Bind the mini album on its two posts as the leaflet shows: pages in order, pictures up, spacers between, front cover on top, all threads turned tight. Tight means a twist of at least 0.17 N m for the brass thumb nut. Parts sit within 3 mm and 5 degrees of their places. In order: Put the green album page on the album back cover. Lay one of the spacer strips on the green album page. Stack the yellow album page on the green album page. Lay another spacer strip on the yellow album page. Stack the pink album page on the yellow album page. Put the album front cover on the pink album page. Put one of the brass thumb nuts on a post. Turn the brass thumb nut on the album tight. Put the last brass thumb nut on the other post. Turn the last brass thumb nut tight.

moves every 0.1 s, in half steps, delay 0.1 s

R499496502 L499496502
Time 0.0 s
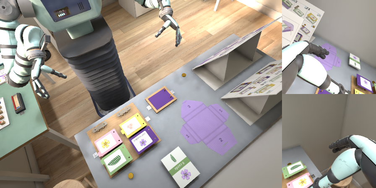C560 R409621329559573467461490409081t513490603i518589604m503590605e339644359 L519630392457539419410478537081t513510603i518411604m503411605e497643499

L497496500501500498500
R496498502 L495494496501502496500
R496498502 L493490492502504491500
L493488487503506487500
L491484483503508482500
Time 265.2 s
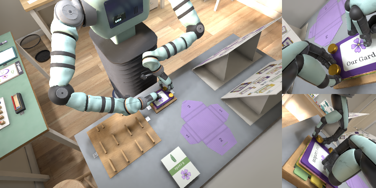C560 R505698350537591521579458545000t518537568i514542605m505537563e413626324 L518696367500600500415500553022t513481605i520446605m506446605e558645422

L499498501500570500500t501490498
L499498501500590500500t500491497i499505498m500506498
L500498503501600501500t500490498i499506498m500506498e569406498
Ri499504500 L500498503501604501500m500506498
Ri499504500 L498496504501604501500t500490498e547404494
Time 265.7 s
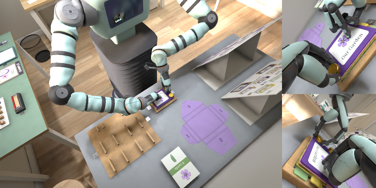C560 R505698350537591521579458545000t518537568i514542605m505537563e413626324 L518696367501600500468501595018t513477604i520446605m505448605e573630423

L498496504501606501500
L498498504503604503500e509398461
L498498504503604503500
L498498504501604501500
L500498506501602501500
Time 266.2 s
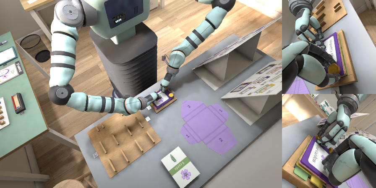C560 R505698350537591521579458545000t518537568i514542605m505537563e413626324 L517696367501600499562500579017t512477604i520446605m505448605e578604415

L501496504503602500500e417438416
L503496506503604500500
L503498506503602497500
Ri500503500 L503498506501598499500t501493498i500505499m500506498e435510457
Ri500502500 L503496506501578499500t500498499i500502499m500502499e461522476
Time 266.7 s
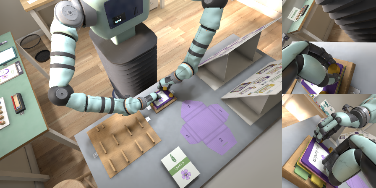C560 R505698350537590521579457545000t518537568i514543606m505537563e413626324 L517696367500600499600500492017t512477604i520446605m505447606e559590396

Ri500502500 L503498506501552499500t500501500i500499500m501500500e482526490
Ri500502500 L503498506501508499500t500501500m500499500
Ri500502500 L501498504500466500500t500502500i499498500m500499500
Ri500502500 L500500503500430500500t500503500i500497500m500499500
Ri499502500 L498500504500408500500t500506500i500494500m500494499
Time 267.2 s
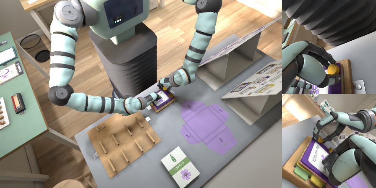C560 R505698350537590521579457545000t518537568i514543605m505537563e413626324 L518696367501600500593499464021t512478604i520444605m504444606e556593394

Ri499502500 L499500501499398501500t501504500m501493499
L497500500500394503500i500497500m501493499
L497498500500394503500m501495500
L497498500499394501500i500498500m500498500
L499498501499394501500m500501500
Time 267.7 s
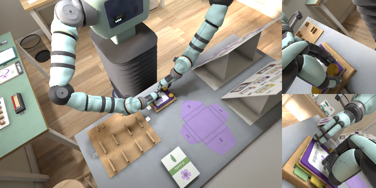C560 R505698350537591521579458545000t518537568i514542605m505537563e413626324 L517696368500600500586500552032t513483604i520440605m505437605e571594406

Ri499503500 L500498503500394500500e531580553
L501498501500394500500m500502500e510584537
L500498500497394500500i500499501
L500498500497394500500e474592511
L500498500499398499500
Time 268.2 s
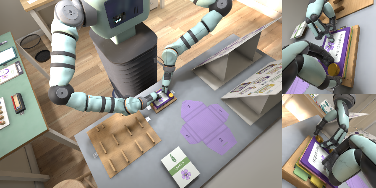C560 R505698350537591521579458545000t518537568i514542605m505537563e413626324 L517696367500600500505500600032t513483604i520438605m505438605e577614417

Ri499503500 L499498501499418499500
L500498503499440499500e466550499
Ri499503500 L501498504500468500500
L501498504501488499500
hold
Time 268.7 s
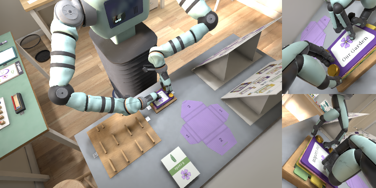C560 R505698350537591521579458545000t518537568i514543605m505537563e413626324 L517696367500600500444500583032t513483604i520438606m505438605e569629417

Li500501499
L501498501
hold
L501498499
Lt500498500i500502500m500502500
Lt500496500i500504500m500504500
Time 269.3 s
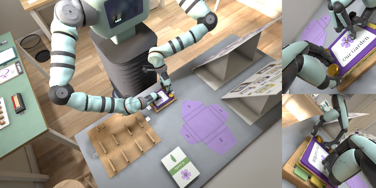C560 R505698350537591521579458545000t518537568i514542605m505537563e413626324 L517696367500600500443500582032t513483604i520439605m505438605e568630417

Lt500496500
Lt500496500i500504500m500504500
Lt500501500i500504500m500504500
Lm500504500
Li500504500m500504500
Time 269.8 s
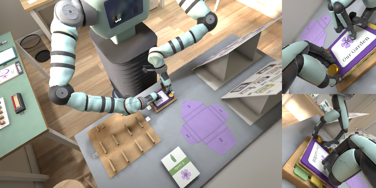C560 R505698350537591521579458545000t518537568i514543605m505537563e413626324 L517696367500600500443500582024t513480604i520444605m505443605e568630417

Li500504500m500504500
Li500504500m500504500
Li500504500m500504500
Lt500499500i500501500m499500500
Lt501489498i499504499m500504498
Lt502479495i498508497m499508496
Lt502473491i498512495m500512494
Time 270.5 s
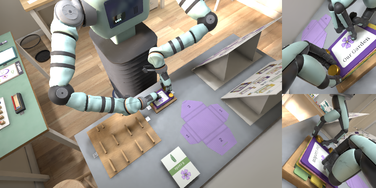C560 R505698350537591521579458545000t518537568i514542605m505537563e413626324 L518696366500600500443500582020t513481604i520449605m505448605e568629417

L500498503500502500500t502478493i498511496m500511495
L500498503500514500500t501482495i499510497m500510496
L500498503499528501500t500481495m499511496
L500498503499538501500t500479493i498512496m499512495
L498498504500544500500t500476491i497513495m499513494e523460498
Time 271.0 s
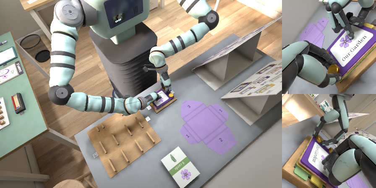C560 R505698350537591521579458545000t518537568i514543605m505537563e413626324 L517696367500600500452500588017t515478604i520449605m506449605e570627417

L497498503500548500500t500475491
L497498503500548500500
Ri499504500 L498498504500548500500
L498498504501548501500
L498498504501550501500e512454492
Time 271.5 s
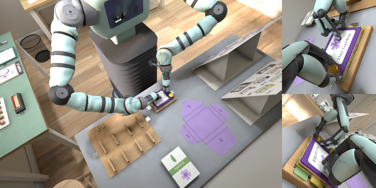C560 R505698350537591521579458545000t518537568i514542605m505537563e413626324 L517696367501600499494501600016t515478604i519449605m506449605e576618418

L500498506501548501500
L500498506501542501500t498476491
L498498507500534500500
Ri500503500 L500498506500520500500
Ri500503500 L500498506
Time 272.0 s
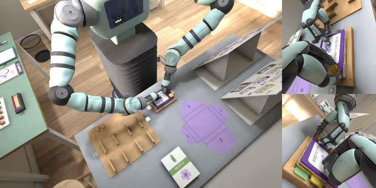C560 R505698350537591521579457545000t518537568i514543605m505537563e413626324 L517696367500600499534501594016t516477604i519449605m506449605e578608416

Ri500503500
Ri499503500
Ri499503500 Lt496476491
Ri499503500 Lt497482494i499511496m499511495
Ri500503500 Lt499494499i500504499m500504499
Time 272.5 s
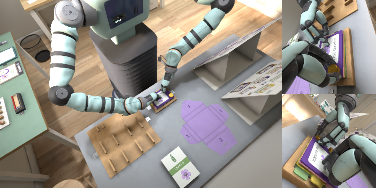C560 R505698350537591521579457545000t518537568i514543605m505537563e413626324 L517696367500600499537501593016t515477604i519449605m506448605e578607416

Ri500503500 Lt501501500i500499500m501500500
Ri500503500 Lt501501500i499499500m500499500
Ri499503500 Lt501502500i499498500m500499500
Ri499503500 Lt500502500i499498500m500498500
Ri499503500 Lt499505500i500494500m500493500
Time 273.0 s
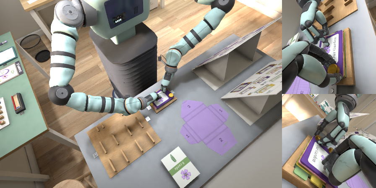C560 R505698350537591521579458545000t518537568i514543605m505537563e413626324 L517696367500600500537500593021t515479604i519446606m505446606e578607416

Ri499503500 Li500492499m500491499
Ri499503500 Lt498503500i501491499m500491499
Ri499503500 Lt498501500i501493499
Ri499503500 L500498500500496500500i501499500m500499500
Ri499503500 L500498500500482500500m500502500
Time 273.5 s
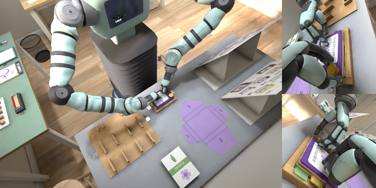C560 R505698350537591521579458545000t518537568i514543605m505537563e413626324 L517697367500600500536500593035t514483604i520436605m505436605e578607416

Ri499503500 L500496500500462500500i500503500e496526504
Ri499503500 L500496500500440500500i500502500m500503500
Ri499503500 L500498500500424500500m500501500e480564505
L500498500499416499500
L500498500499416499500e462572498
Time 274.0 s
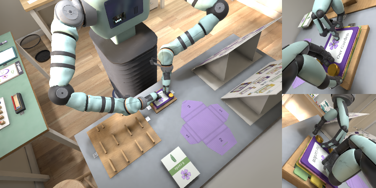C560 R505698350537591521579458545000t518537568i514542605m505537563e413626324 L517696367499600501486499599032t513483604i520439605m505439605e576617418

L500498500499432499500
L500498500499452499500
L500498500499472499500
hold
hold
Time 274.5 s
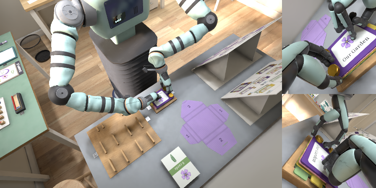C560 R505698350537591521579458545000t518537568i514543605m505537563e413626324 L517696367500600500443500582032t513483604i520439605m505439605e569630418

hold
hold
L500496503501500499500t500498500i500502500m500502500
Lt500495500i500504500m500504500
L500498500
L500498500t500496500i500504500m500504500
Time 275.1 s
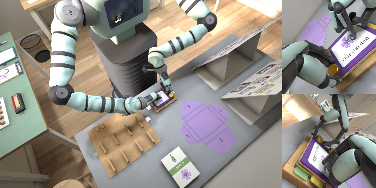C560 R505698350537591521579458545000t518537568i514543605m505537563e413626324 L517696367500600500443500582027t513481604i520441605m505441605e568631417

Lt500496500i500504500m500504500
Lt500501500i500504500m500504500
Ri500503500 Li500504500m500504500
Ri500503500 Li500504500m500504500
Ri500503500 Li500504500m500504500
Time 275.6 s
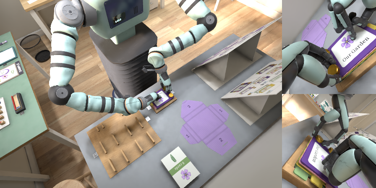C560 R505698350537591521579458545000t518537568i514543605m505537563e413626324 L517696367500600500443500582021t513480605i520447605m505447605e568631417

Ri499503500 Li500504500m500499500
Ri499503500 Lt500499500i500501500m500501500
Ri499503500 Lt501488498i499504499m500505498
Ri499503500 Lt501480494i498507497m499509496
Ri499503500 Lt501483495
Ri499503500 L500498503500502500500t501482495i498508497m499509496
L500496503500514500500t501483495
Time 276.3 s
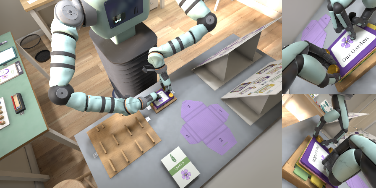C560 R505698350537591521579458545000t518537568i514543605m505537563e413626324 L517696367500600500443500582016t513477604i520449605m505448605e568631417

Ri500502500 L500496503500528500500e517472498
L500498503500538500500t501481494i499510497m500510496
L500498503500546500500t500478492i498511496m500511495
L498496504499548501500t499476491i498513495m500511495e524458502
Ri499503500 L498498504500548503500t497476491
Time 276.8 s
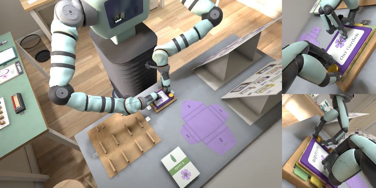C560 R505698350537591521579458545000t518537568i514542605m505537563e413626324 L517696367501600500472500596015t517477604i520449605m505449605e572624418

Ri499503500 L497498503501548501500t496477491
Ri499503500 L498496504500548500500t495477491
Ri499503500 L498496504500548500500
Ri499503500 L497498506501548501500e507454487
Ri499503500 L498498504503542500500t492478492
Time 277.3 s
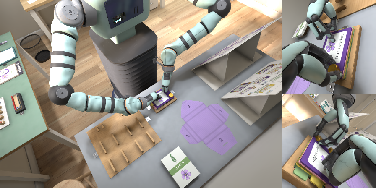C560 R505698350537591521579458545000t518537568i514542605m505537563e413626324 L517696367501600499516501599014t519475604i520448605m504449605e577614418

L498496504503534500500
Ri499503500 L498498504500522500500t488480492
Ri499503500 Lm501513494
hold
Lt489480491
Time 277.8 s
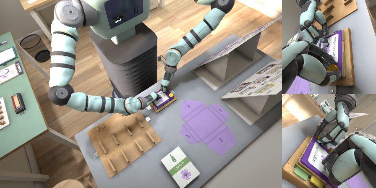C560 R505698350537591521579458545000t518537568i514543605m505537563e413626324 L517696367501600499537500593014t518474604i520449605m504448605e578607416

Lt496485495i498509497m501510496
Lt497494499i499503499m500504499
Lt501500500i500499500m499500500
Lt501501500i500498500m499499500
Li500498500m500498500
L500498503t500502500i500498500m500498500
Lt499506500i500494500m501494500
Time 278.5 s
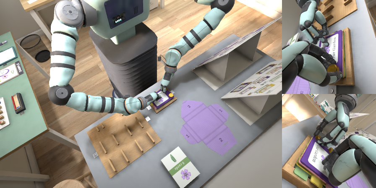C560 R505698350537591521579458545000t518537568i514542605m505537563e413626324 L517696367501600500537500593018t519477604i520446605m503446605e578607416

Lt497507500i500491500m501492500
Lt496505500i499491499m501492499
Lt496502501i499494500m502495500
L500498500500496500500t497500500i500499500m501499500
L500496500500482500500t498500500m501501500
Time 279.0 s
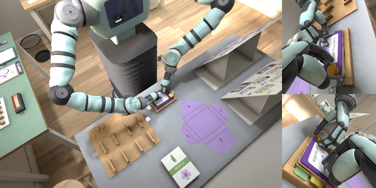C560 R505698350537591521579458545000t518537568i514542605m505537563e413626324 L517696367501600500536500593034t515483605i520436605m505437605e578607416

L500496500500462500500i500502500
L500498500500440500500m500501500e490548510
L500498500500424500500i500501500
Ri499504500 L500498500499416499500e472572502
Ri499504500 L500498500499416499500
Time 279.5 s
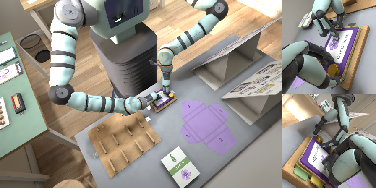C560 R505698350537591521579458545000t518537568i514542605m505537563e413626324 L517696367500600501486499599032t513483604i520438605m505438605e576617418

Ri499504500 L500496500499432499500
Ri499503500 L500498500499452499500e470540495
L500498500499474499500
hold
L500498503499498499500
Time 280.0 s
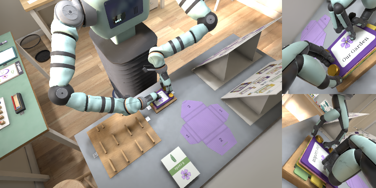C560 R505698350537591521579458545000t518537568i514543605m505537563e413626324 L517696367500600500443499582032t513483604i520438605m505438605e569630418

hold
hold
L500496500
L501496499t500498500i500502500m500502500
Lt500496500i500504500m500505500
L501498501i500504500
